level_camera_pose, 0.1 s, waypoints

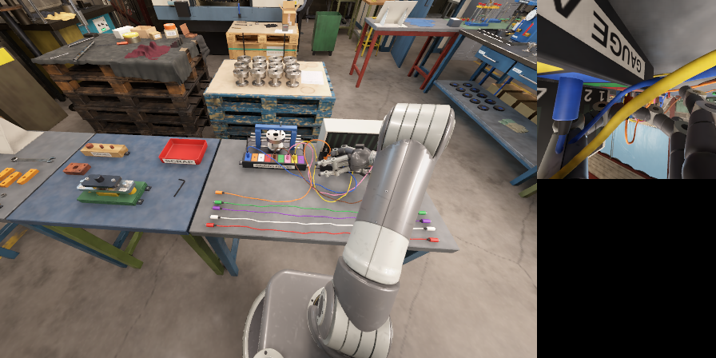R 286 601 629, -75 42 51, -55 3 -83, 6, tips 0 -13 160, 30 94 176, 0 17 160, -30 95 177. Base. Camera 676, 0 77 63, 100 0 0
R571650407425542551445503417006t500500500i500500500m500500500r500500500 B500500500

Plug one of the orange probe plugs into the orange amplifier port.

R572652407425541552444502417000t500526479m500464472
